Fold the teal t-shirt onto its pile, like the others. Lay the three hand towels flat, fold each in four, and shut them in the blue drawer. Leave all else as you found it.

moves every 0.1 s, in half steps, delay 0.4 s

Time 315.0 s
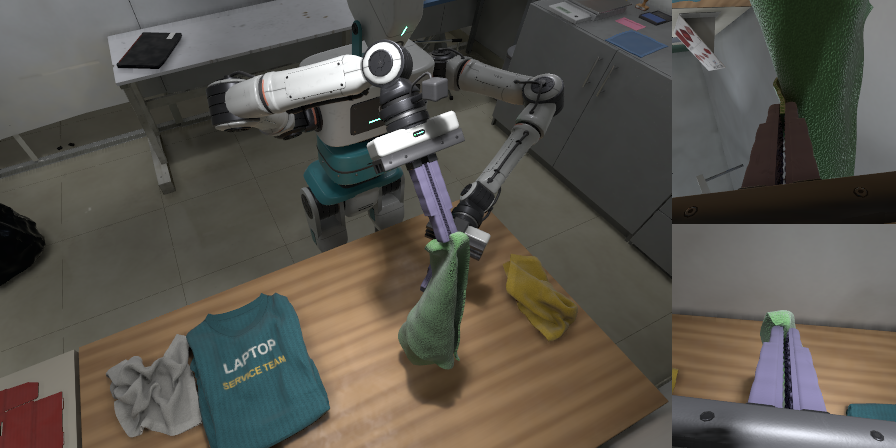C552 R545622335534567434408510462003e456607400 L548681346446513417584497445004e628640455

R491502491510518480500 L542482509510500480500
R494502492510516480500 L540480509508500480500
R497502493510516480500 L540480509508500480500
R497504493513518480500 L541478507508502480500
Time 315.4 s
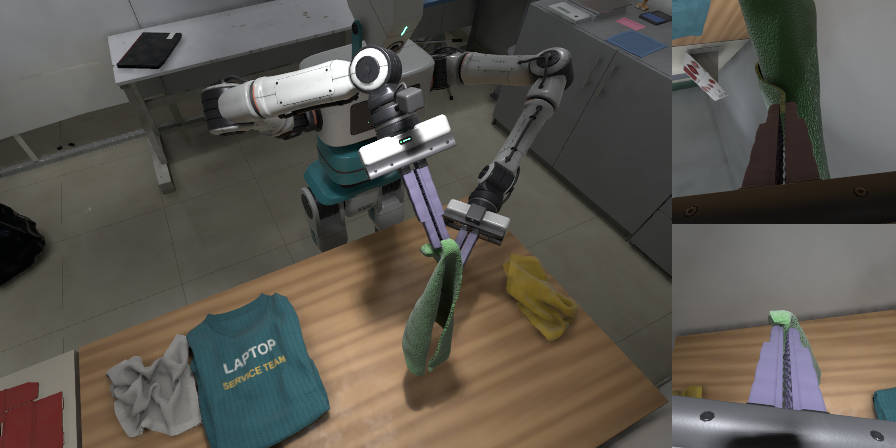C552 R542623333536567435407527476003e454608400 L558677348449527418582488445004e630628461

R497506495515518480500 L540476505507502479500
R499508494515516480500 L541474507506502479500
R497512493513516480500 L541472507505502478500
R498516492513516480500 L540470505505502478500
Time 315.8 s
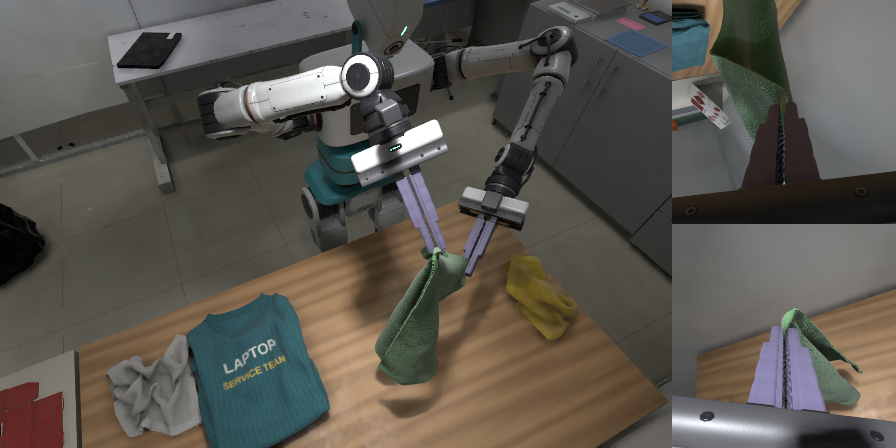C552 R541623331538567436410543491003e452610399 L567673351454540421580480443004e629619467

R501518493513518480500 L538470504506500479500
R501518493515518481500 L537470502506500479500
R501518493515516481500 L536472500507502477500
R503518492515516480500e493506499 L531472500507502477500
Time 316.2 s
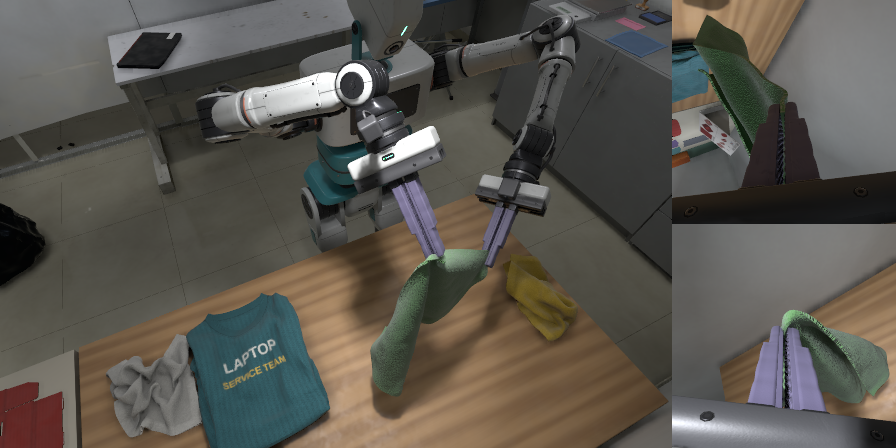C552 R540625329540568438418556508003e451611398 L576667352460550424575470441004e630616472

R504518494513516480500 L527474500505502478500
R503516496513518480500 L526472499503500479500
R503520496515518481500 L525472497503500479500
R505520496516516483500 L524474495501500479500
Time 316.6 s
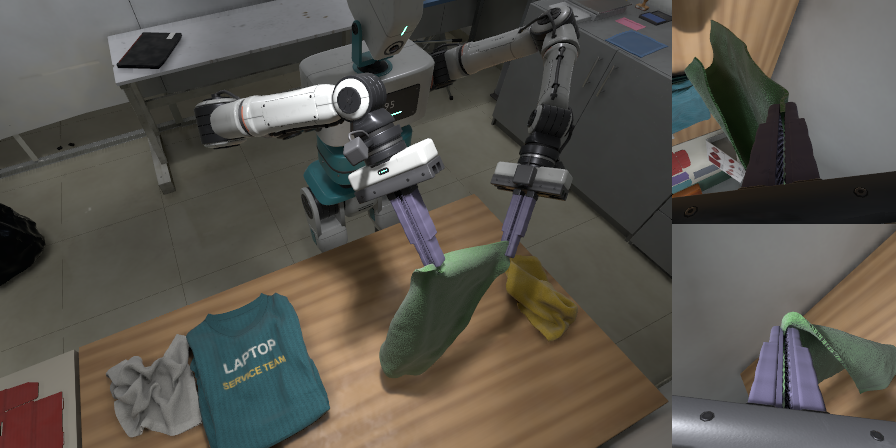C552 R541629328542568441428565524003e450614397 L584660353468560426569461439004e629612473

R506520495516516483500 L522474496501500479500
R507520497515516484500 L521476497501500479500
R505520497514516482500 L521474497501500479500
R505522497515516481500 L518474496501502479500
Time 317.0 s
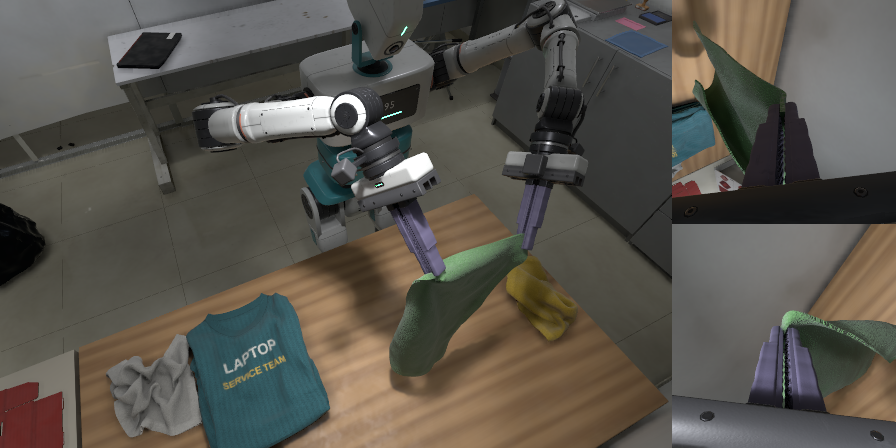C552 R541633327545568442443571540003e449615396 L590654353478567429561452437004e625608473

R506522495516516483500 L517476494501502479500
R507522497516518483500 L516476492501500479500
R508520498515516484500 L514478493502500481500
R504512500508510489500 L507486497501500488500
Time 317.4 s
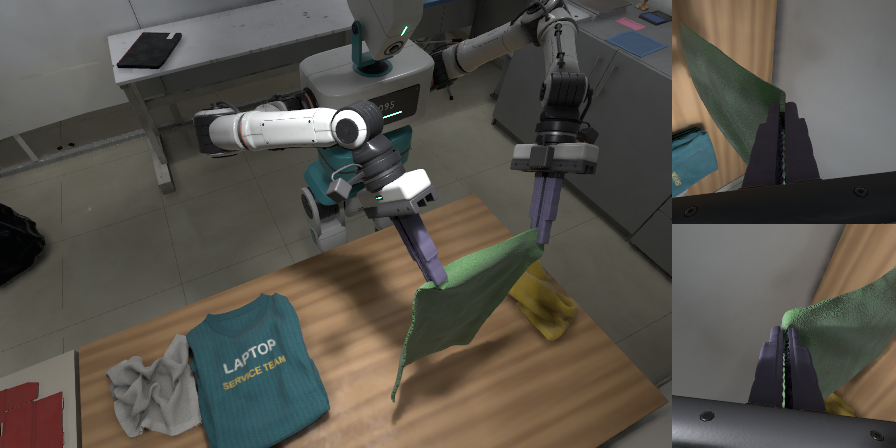C552 R543638326547569445458572555003e448617395 L595649352488570429553444436004e621605472

R502506499 L501494497
hold
R500500500
hold
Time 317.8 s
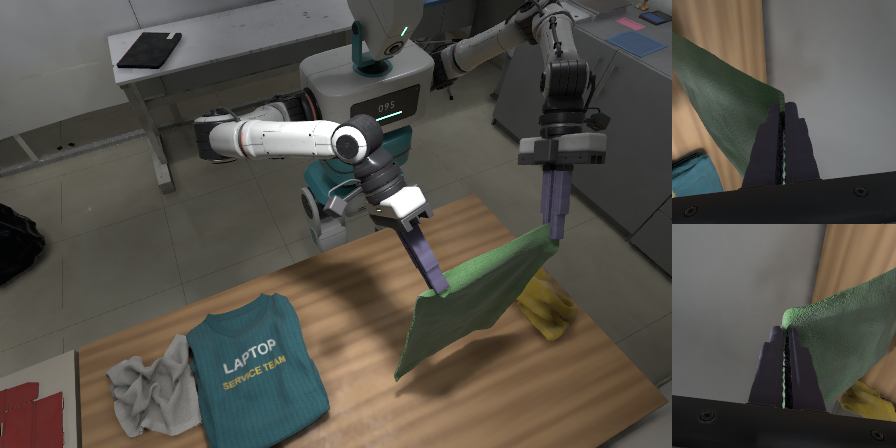C552 R544643325549569447476569568003e448620394 L599643350499572431542438434004e615603470

hold
hold
R501498502
hold
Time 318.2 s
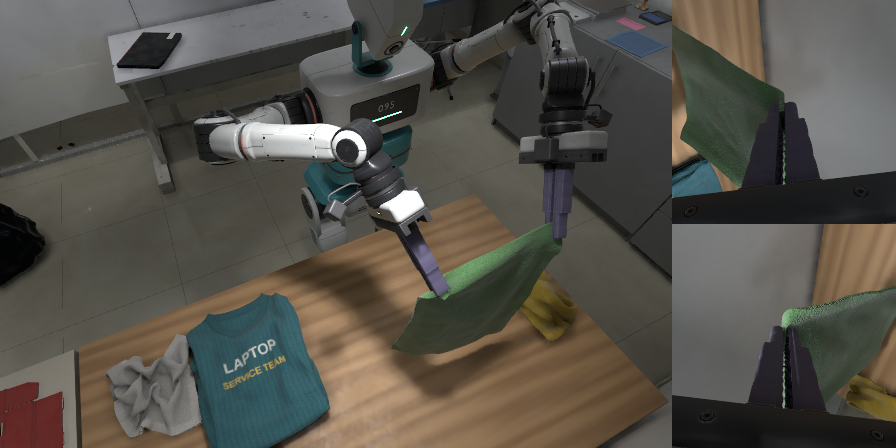C552 R545643325549569447477569569003e448620394 L599643350500572431542437435004e615603470

hold
hold
hold
hold
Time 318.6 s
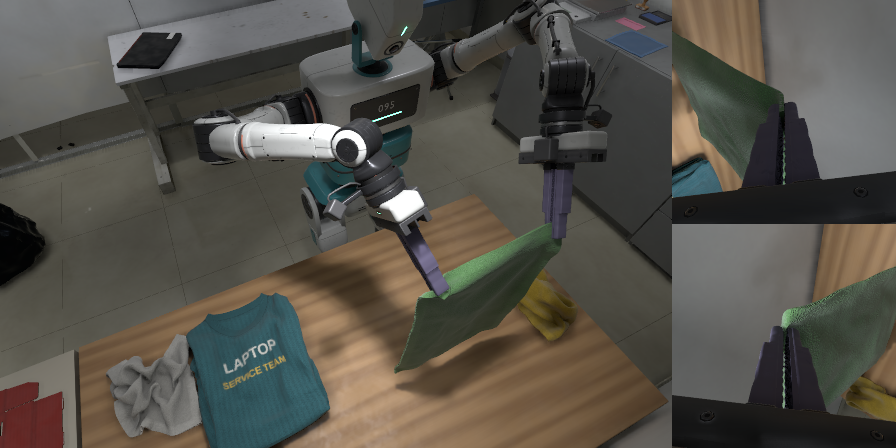C552 R544643325549569447477569569003e448620394 L599643350500572431542437435004e615603470

hold
hold
hold
hold
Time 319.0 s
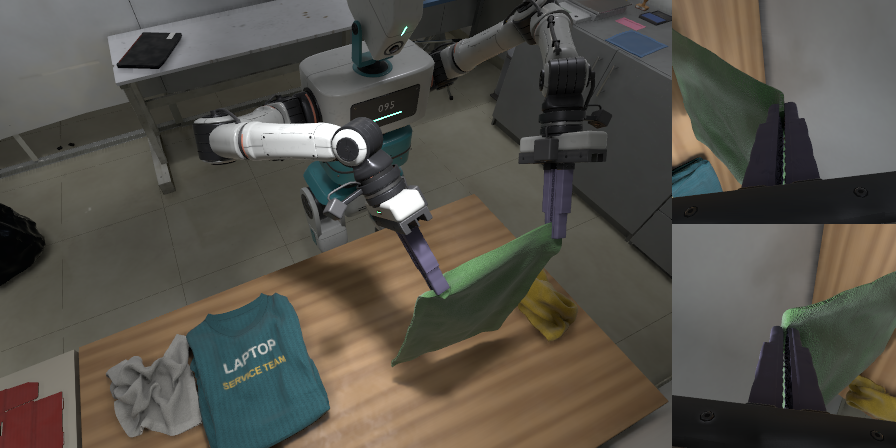C552 R545643325549569447477569569003e448620394 L599643350500572431542437435004e615603470

hold
hold
hold
hold
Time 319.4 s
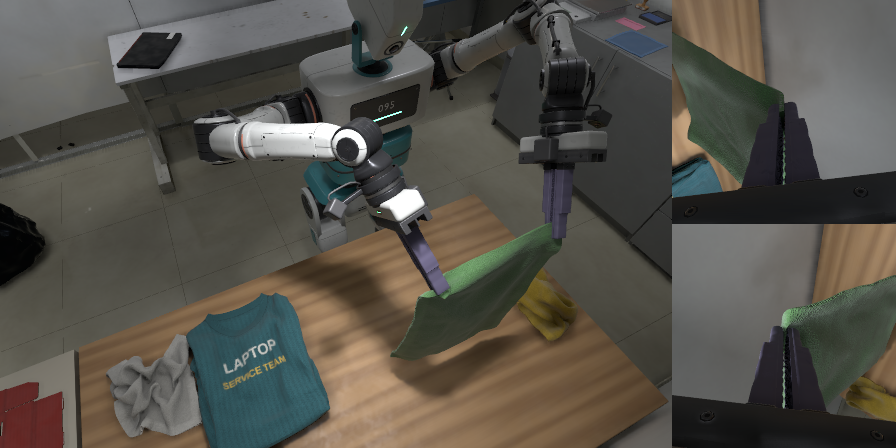C552 R545643325549569447477569569003e448620394 L599643350500572431542437435004e615603470

hold
hold
hold
hold
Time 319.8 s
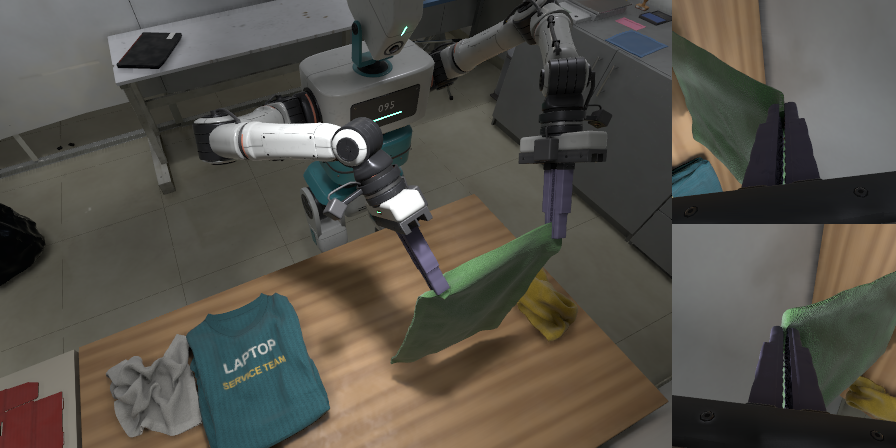C552 R545643325549569447477569569003e448620394 L599643350500572431542437435004e615603470

hold
hold
R496516506504500500500 L497516508501500497500
R493530512508500498500 L494530516
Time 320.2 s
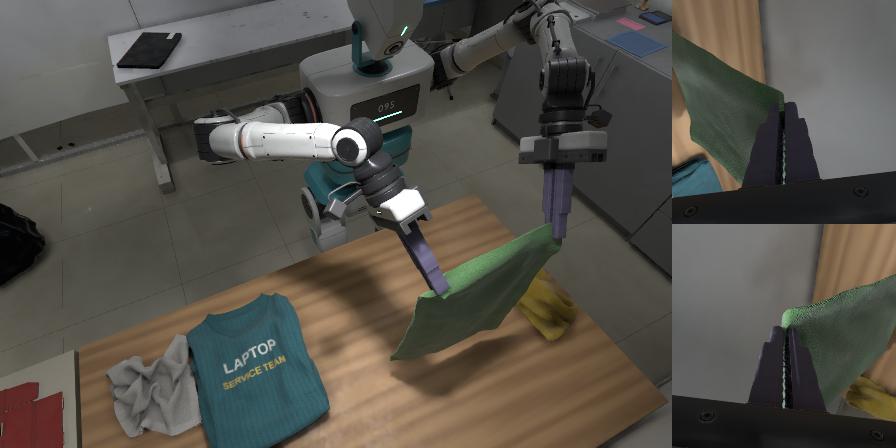C552 R545643325549569447477569569003e448620394 L599643350500572431542437435004e615603470

R490538516508498498500 L494538519502500499500
R488540521509498500500 L493540521504500498500
R489544523509498500500 L491542522
R488546526509498500500e478510504 L490544525504500498500
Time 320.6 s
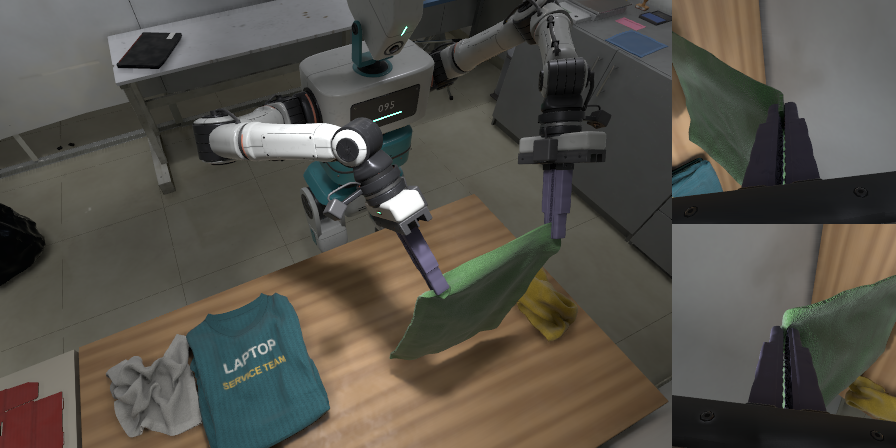C552 R544644326549570448477568569003e448620394 L598644351500572431542437434004e615603470

R486548527510498502500 L487548528504500500500
R484550532508500503500 L487552533505500502500e524510508
R483558537508500503500 L484556536506502504500e533518508
R482560540508498503500 L482560540506502504500
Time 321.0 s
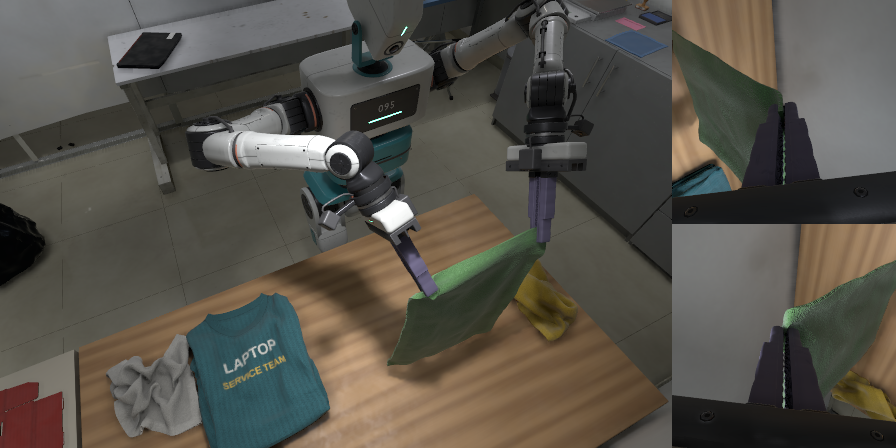C552 R542653330550573453476564573003e443624393 L597653355501573432541438434004e617602473

R481562543508498503500 L479560544506502504500
R480562545507498501500 L478562546506502504500e524516508
R479562548507498501500 L479562548506502504500
R479564548508498503500 L481564547506502504500e522518505
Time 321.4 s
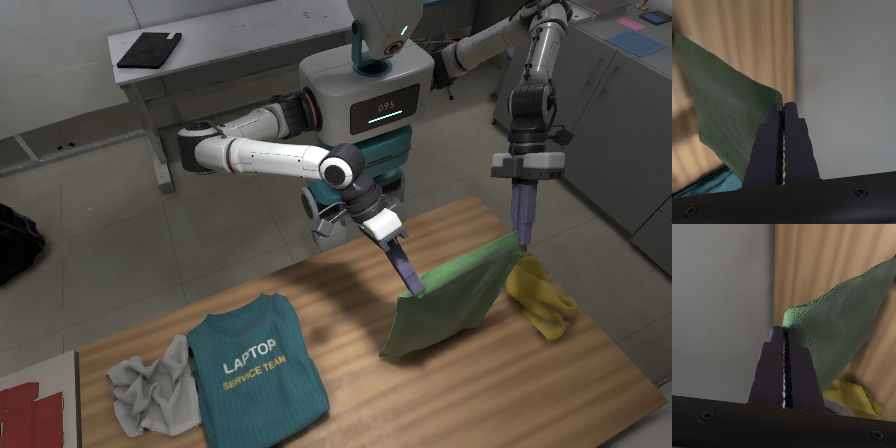C552 R539664337549576457475559577003e437627394 L594665362500576435542440431004e622603475

R479564548509498505500 L478564546509502505500e522524500
R479564548509498505500 L477564549509500505500e517520498
R477566549508498503500 L478566551509500505500
R476566552508498503500 L476566552509502505500e522528496
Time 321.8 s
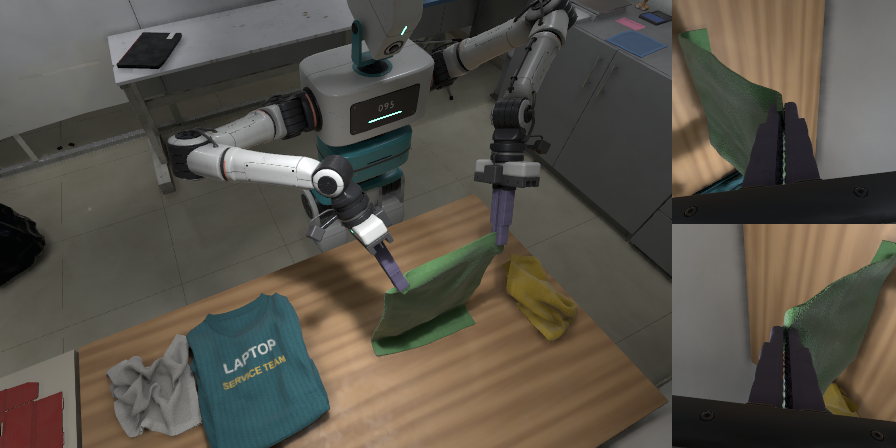C552 R534680348549579463473555579003e429634397 L588680373497578438542445428004e627607478

R475566554509498505500 L475568554509502505500e523532493
R475566554511498504500 L477566553509502505500e514522493
R475566554511498504500 L475564554507502505500e507518492
R475564554509498505500 L475566554509502505500e506520488
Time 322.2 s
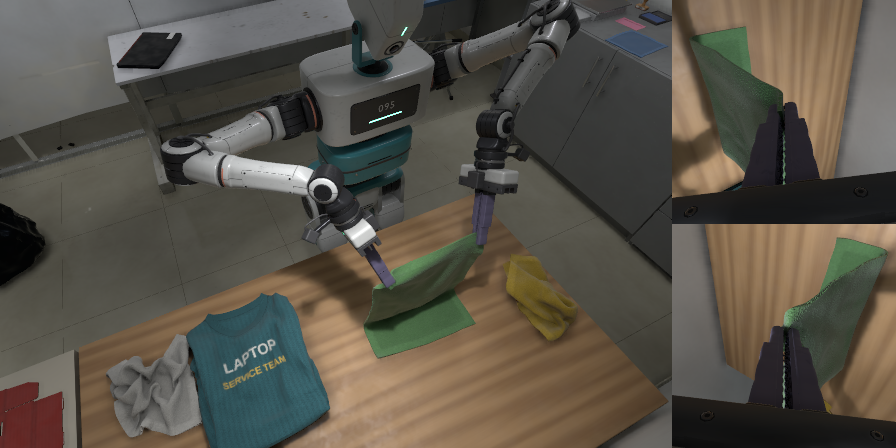C552 R530692357548581467471550582003e424638398 L584692383494581442544450425004e629609478

R477562553509498505500 L474564552509502505500e506522484
R476562552508500503500 L476564552508502503500
R474564552508498503500 L475562554508502503500
R475562554511498504500 L475562554509502505500
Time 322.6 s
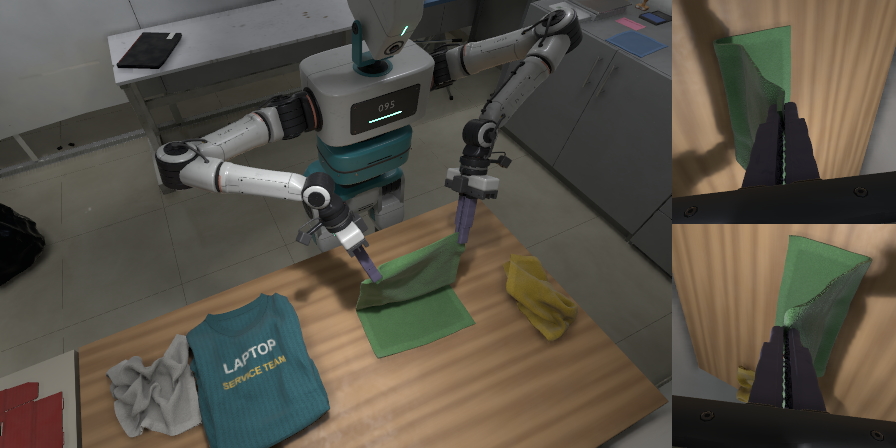C552 R524707369546585473469544584003e419643401 L579707394491584447544456422004e633615476

R477560553511498504500 L477560553509502505500
R477560553509498505500 L479560553507502505500
R476558552508498503500e484532512 L476558552507502505500
R478554551508498503500 L476556552509502505500
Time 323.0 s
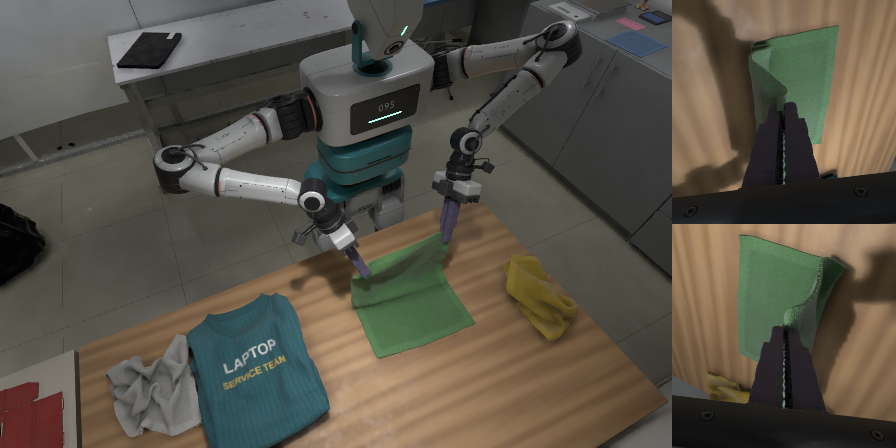C552 R519721381544587479467538586003e415649404 L573721406488587452544462419004e635621472

R477552549508498503500 L475552550508502503500
R477552549509498505500 L478552551508502503500e499544480
R475550550509498505500 L478550551509502505500
R477546549509500505500e492524511 L479546548509502505500e508558494
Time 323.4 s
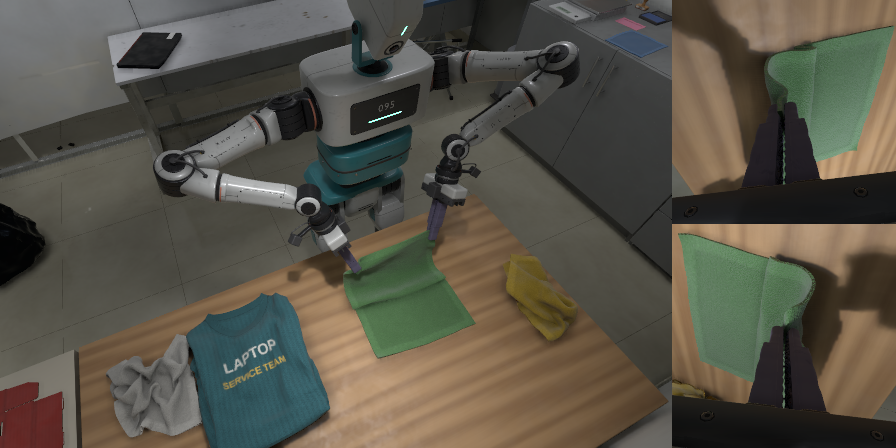C552 R513736394542590486465530588003e412656407 L567736419483589458544469416004e637635467

R480544545509500505500 L479542544509502505500e512566501
R483540539508498503500 L483538537506502504500e508560503
R485534529505498502500 L486534531505502502500e504542498
R486530527505498502500e500506500 L489530528505500502500e498532496
